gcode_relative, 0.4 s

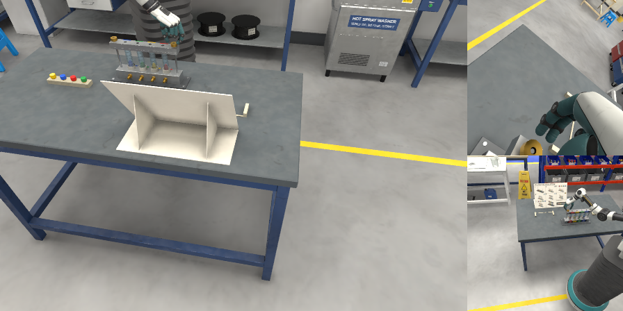R 665 -181 1059, 0 -1 -100, 63 77 -1, 32, tips 15 23 125, 24 70 125, 6 70 125, -10 41 66, -22 39 59. Base. Camera 1889 -591 1663, -61 35 -71, 49 87 1

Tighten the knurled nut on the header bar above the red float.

G91 G1 X-1.7 Y2.6 Z0.1 A0.4 B-0.1 C10.4 S32.2
